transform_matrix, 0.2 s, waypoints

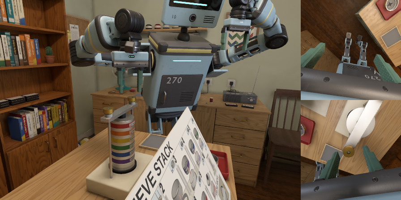R 472 -382 305, 0 -1 -100, 3 -100 1, 52. L 340 136 455, 0 0 -100, 0 -100 0, 110. Base. Camera 1064 -498 421, -92 29 -25, 30 95 2
right matrix: 0.999 0.032 0.003 0.472 0.032 -0.999 -0.006 -0.382 0.003 0.006 -1.000 0.305; gripper: 0.052
left matrix: 1.000 0.000 -0.001 0.340 0.000 -1.000 -0.001 0.136 -0.001 0.001 -1.000 0.455; gripper: 0.110
base: 0.000 0.000 0.000

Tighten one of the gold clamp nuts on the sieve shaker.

right matrix: 0.981 0.196 -0.005 0.464 0.196 -0.981 -0.005 -0.376 -0.006 0.004 -1.000 0.300; gripper: 0.050
left matrix: 1.000 0.000 -0.001 0.340 0.000 -1.000 0.000 0.136 -0.001 0.000 -1.000 0.455
